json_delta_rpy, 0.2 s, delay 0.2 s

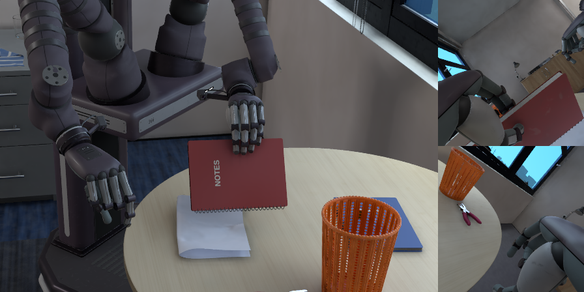R 489 -659 870, 33 -7 -94, 92 -20 34, 29, tips 15 10 140, 15 73 140, 6 35 80, -9 32 70, -22 32 63. L 548 -322 896, 41 -57 -71, -41 58 -70, 7, tips 16 -32 138, 20 -55 140, 4 -54 140, -12 -52 136, -27 -54 121. Camera 1252 -1554 1589, -47 77 -43, 84 54 4

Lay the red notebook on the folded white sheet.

{"right": {"position": {"x": -0.2, "y": -0.3, "z": -0.1}}, "left": {"position": {"x": -1.1, "y": -30.6, "z": -0.5}, "rotation": {"roll": 0.2, "pitch": 0.3, "yaw": -0.3}, "grip": 0.00}}
